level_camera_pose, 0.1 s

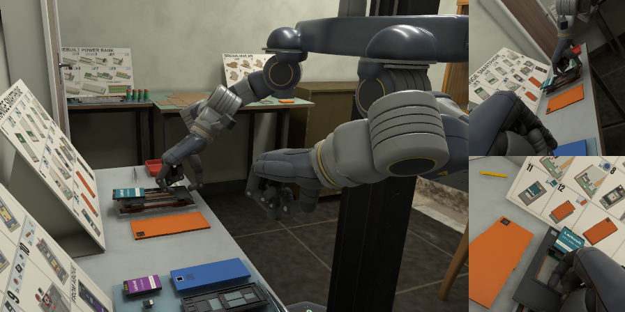R -113 351 812, 4 99 -15, -93 -3 -38, 18, tips 17 23 107, 17 69 109, 6 44 63, -10 43 56, -22 42 51. L 65 243 503, -23 94 25, 62 34 -70, 0, tips 21 -44 81, 17 -48 125, 6 -44 75, -10 -40 66, -22 -39 60. Base. Camera 380, 1 30 95, 100 -3 0
R472588453504599485407497462018t500500500i500500500m500500500r500500500l500500500 L516561376477594525562534430000t500500500i500500500m500500500r500500500l500500500 B500500500

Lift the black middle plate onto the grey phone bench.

R475588445503599484407497462004t500508497i502490495 Lr500501500l500501500
